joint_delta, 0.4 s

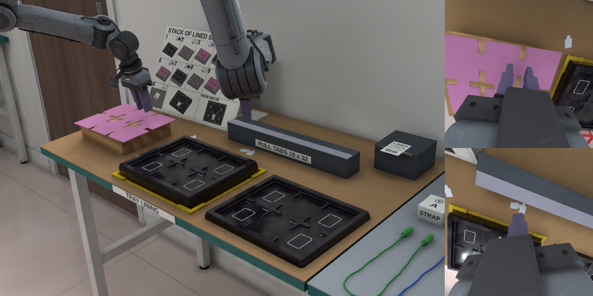R joints 5 11 -36 91 -46 -74 52, 375 -38 112, 15 9 -98, 52 -86 0, 0. L joints -27 40 -13 113 -38 -56 70, 268 300 102, 21 0 -98, 0 -100 0, 24. Torso joints 653. Base. Camera -727 -1087 732, 62 66 -42, 70 -71 -7

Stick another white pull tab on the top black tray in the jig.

R503537431503649521573523
